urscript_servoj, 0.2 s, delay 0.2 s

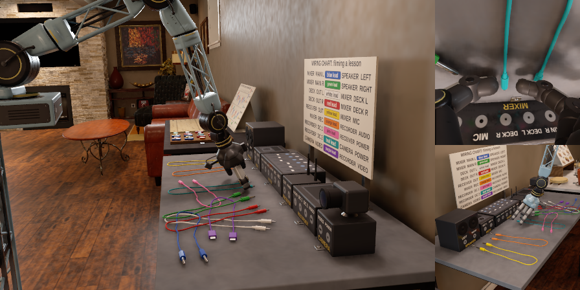R joints 7 60 4 103 -15 -9 -72, 805 -35 16, 43 5 -90, 13 98 12, 23, tips 0 -24 158, 30 125 157, 0 22 160, -30 125 157. Torso joints 643. Camera 285 -1398 469, 29 94 -20, 95 -30 -3
servoj([0.1288, 1.0484, 0.0638, 1.8047, -0.2608, -0.1549, -1.2513])
rq_move(217)
set_thumb([0.000, -0.024, 0.158])
set_index([0.030, 0.125, 0.157])
set_middle([0.000, 0.022, 0.160])
set_ring([-0.030, 0.125, 0.157])
set_torso([0.643])

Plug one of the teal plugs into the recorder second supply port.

servoj([0.1254, 1.0648, 0.0592, 1.7972, -0.2609, -0.1647, -1.2503])
